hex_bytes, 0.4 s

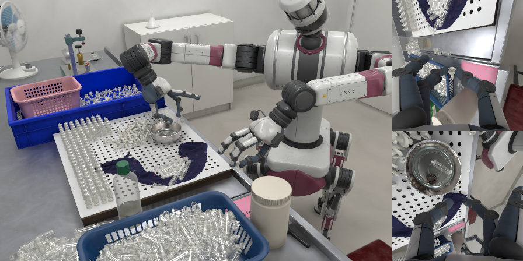R -98 546 1117, 46 89 0, 79 -41 45, 18, tips 0 -18 145, 23 101 130, 0 17 146, -23 102 129. L 105 559 840, -63 77 -15, 72 64 26, 12, tips 0 4 141, 23 -62 147, 0 -26 148, -23 -40 147. Camera 676, -2 48 88, 100 4 0

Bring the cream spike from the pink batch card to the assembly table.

8B57F78039009554F9D898008008008008008008008008008008008007FF8017FF800800800FFF800800800800800800800800800800800800
